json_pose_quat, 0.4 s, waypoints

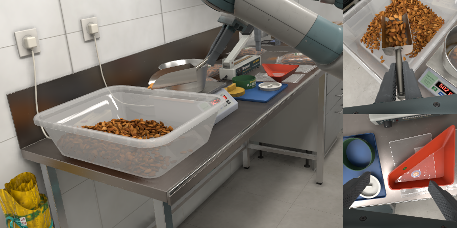R 762 -230 169, 0 0 -100, 0 -100 0, 128. L 482 399 254, 26 53 -81, 90 -44 1, 14. Base. Camera -396 1210 508, 76 -56 -33, -61 -78 -10
{"right": {"position": [0.762, -0.230, 0.169], "rotation": [0.000, 1.000, 0.000, -0.001], "gripper": 0.128}, "left": {"position": [0.482, 0.399, 0.254], "rotation": [0.162, -0.805, -0.505, -0.265], "gripper": 0.014}, "base": [0.000, 0.000, 0.000]}

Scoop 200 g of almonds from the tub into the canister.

{"right": {"rotation": [0.000, 1.000, 0.000, 0.000]}, "left": {"position": [0.476, 0.460, 0.190], "rotation": [0.122, -0.799, -0.558, -0.191], "gripper": 0.000}}
